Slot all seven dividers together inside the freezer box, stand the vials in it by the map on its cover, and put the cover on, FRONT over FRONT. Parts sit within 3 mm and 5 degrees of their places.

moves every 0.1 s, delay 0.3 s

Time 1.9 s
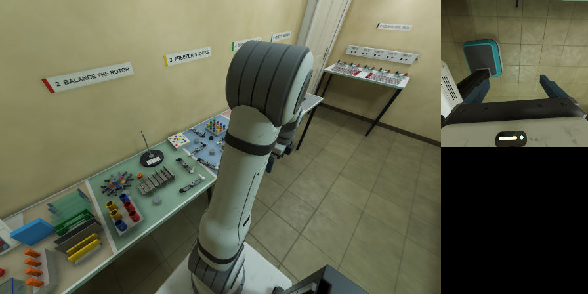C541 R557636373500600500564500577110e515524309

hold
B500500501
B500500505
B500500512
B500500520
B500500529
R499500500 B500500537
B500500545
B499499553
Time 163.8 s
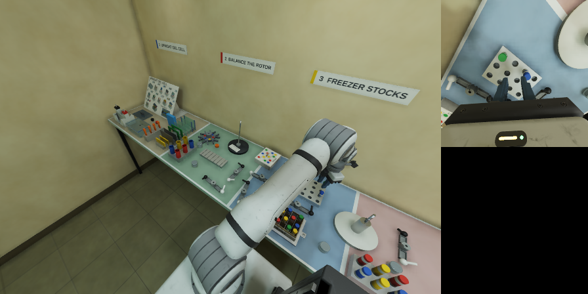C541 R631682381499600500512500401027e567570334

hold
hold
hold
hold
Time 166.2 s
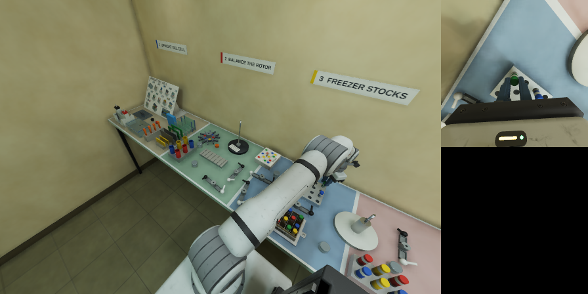C541 R640690386500600500512500401017e574587338

R481452490
R464466481
R451482475
R447493472
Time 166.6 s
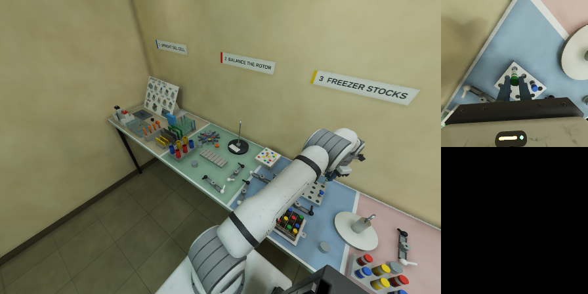C541 R639676386500600500512500401017e571578336

R446499471
R445500471
R444500471
R444501472
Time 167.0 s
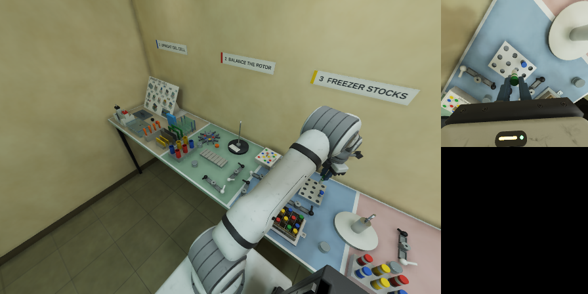C541 R623667377501600501512500401017e560557329

R445500471
R445500471
R445500471
R445501472
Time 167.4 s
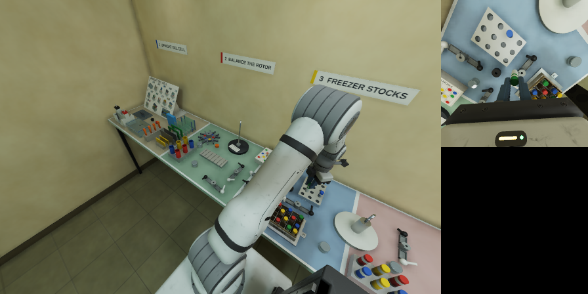C541 R601667366501600501512500401017e548543323

R446501472
R448503473
R459515478
R473526486
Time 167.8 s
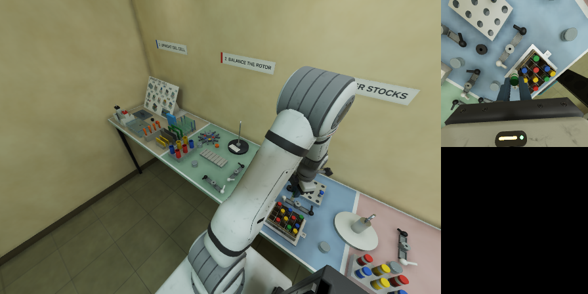C541 R579667354501600500512500401017e536533316

R488529494
R496522498
R499512499
hold
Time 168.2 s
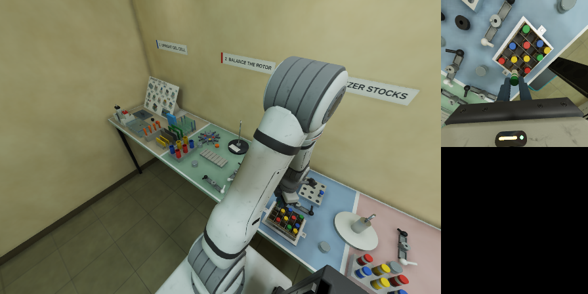C541 R562672345500600500512500401017e531531315

R501500501
hold
hold
hold
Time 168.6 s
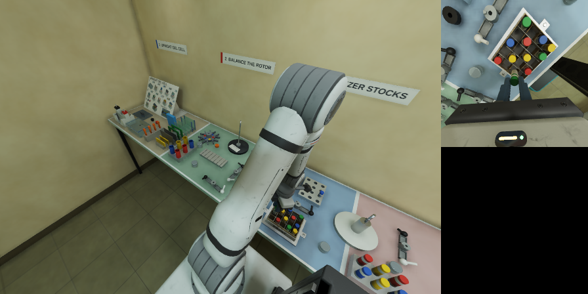C541 R561678344500600500512500401017e535534318

R500507500
R501516501500501500500
R501524501
R501525501
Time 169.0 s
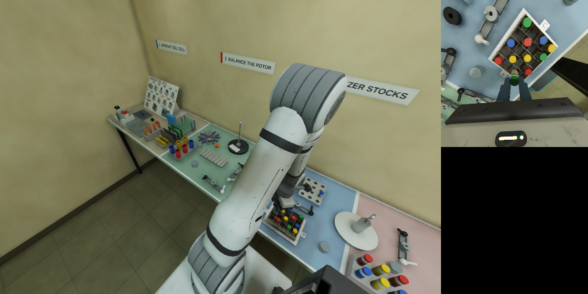C541 R561678345500600500512500401017e535534318

R500521500
R500514500
R500507500
hold
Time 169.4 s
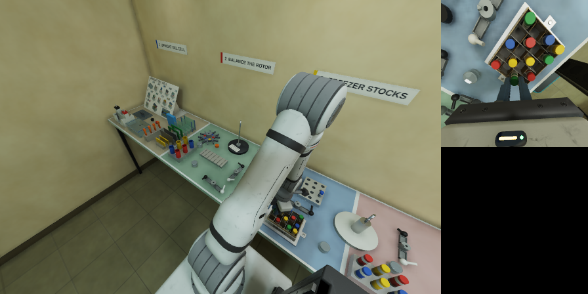C541 R561687345500600500511500401017e540539324

hold
hold
R500501500500500500510
hold
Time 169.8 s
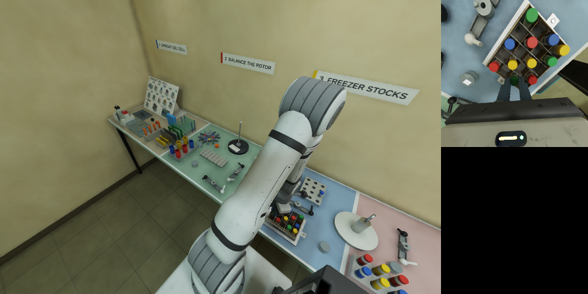C541 R561690345500600500511500401017e543541326

hold
hold
R500499500
R500491500
R501482501
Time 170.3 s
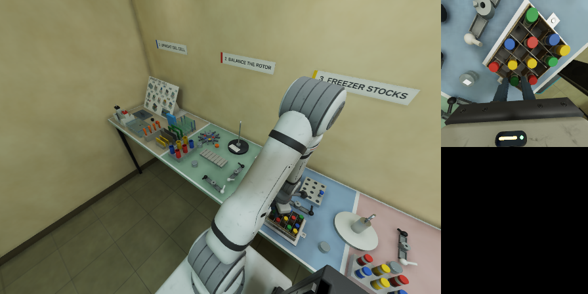C541 R561690345500600500511500401027e543541326

R516479507
R536483514
R552490519
R556495521
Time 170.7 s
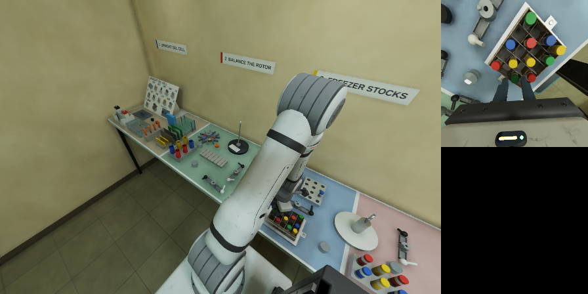C541 R562686345500600500511500401027e541539324

R555498521
R555500522
R556500521
R556500521
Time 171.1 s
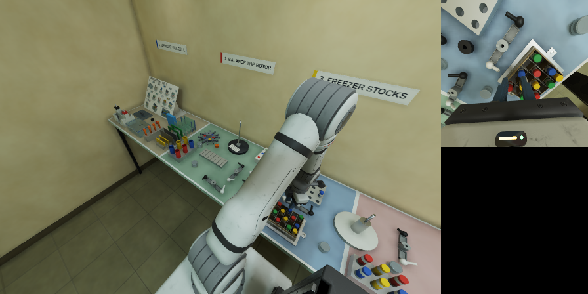C541 R582682353500600500511500401027e545541323

R555500521
R555500522
R553501521
R549502519
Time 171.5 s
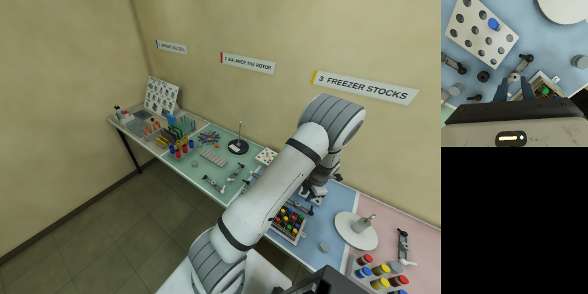C541 R604682361499600500511500401027e555550325

R536505514
R523506509
R510505504
hold
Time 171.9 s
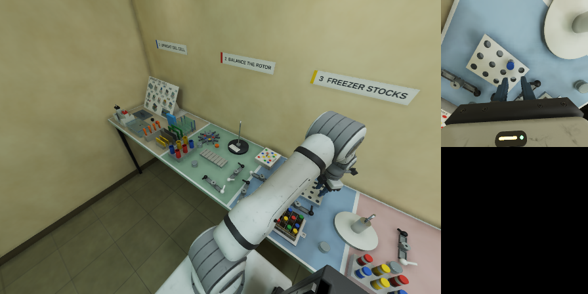C541 R624683370499600500511500401027e565562328

hold
R500500500
hold
hold
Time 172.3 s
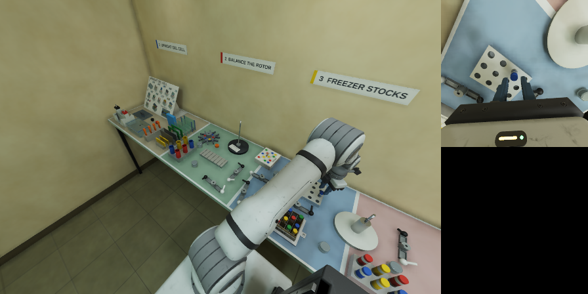C541 R628684371500600500511500401027e568567330

hold
R500505500
R500512501500499500500
R500515501
R499513501
R499508500
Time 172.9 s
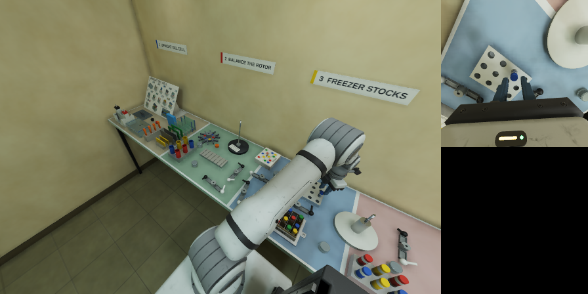C541 R628685371500600500511500401027e568568330

hold
hold
hold
R500499500500500500487
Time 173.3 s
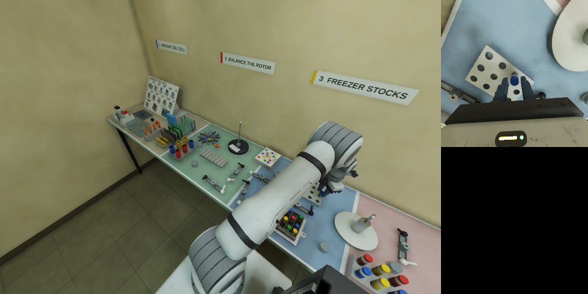C541 R628690371500600500512500401027e570571331

hold
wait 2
R500500500500500500494
hold
R500495500
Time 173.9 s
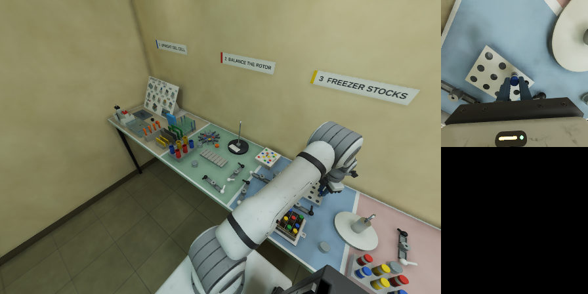C541 R628690371500600500512500401017e570571331

R500486500
R500472500
R499458500
R492452497
R480456491
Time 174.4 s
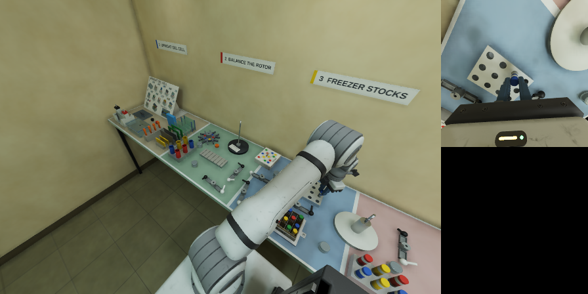C541 R628687371500600500512500401017e569569330

R465469485
R455484480
R450494478
R448499477
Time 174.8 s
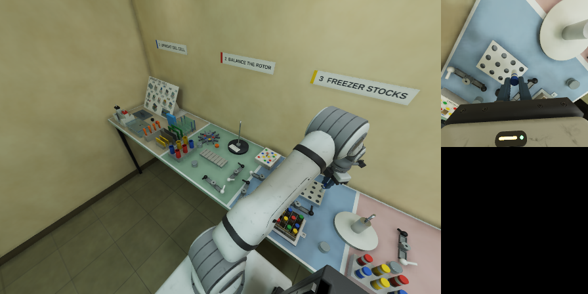C541 R623669369500600500512500401017e562558326

R448500478
R448500478
R448500478
R448500477
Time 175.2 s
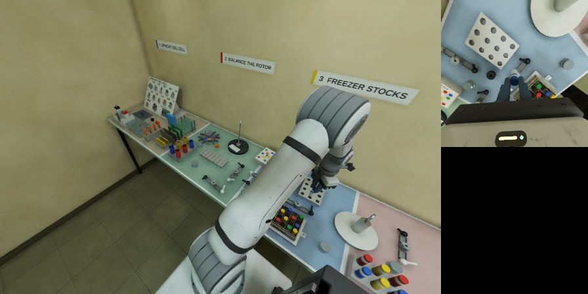C541 R604667360500600500512500401017e551544321

R448500477
R448500478
R448501478
R448502478
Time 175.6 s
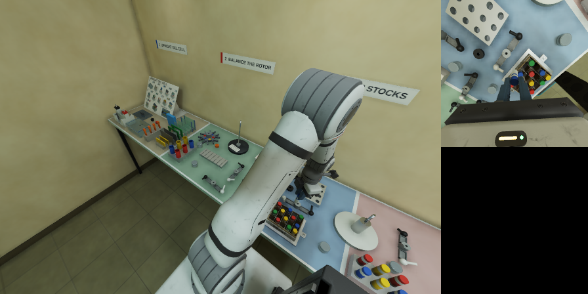C541 R583667351500600500512500401017e540535316

R457510481
R472523488
R488530495
R497525499
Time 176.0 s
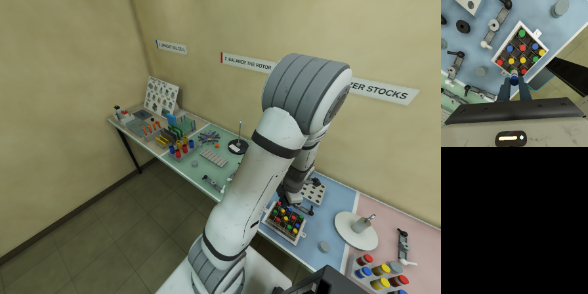C541 R562667342500600500512500401017e529528311

R499514499
R500506499
R500502500
hold
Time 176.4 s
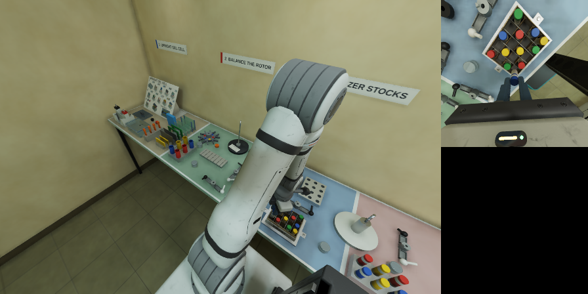C541 R557677340500600500512500401017e532531315

hold
hold
R500507500
R500515500
R500523500
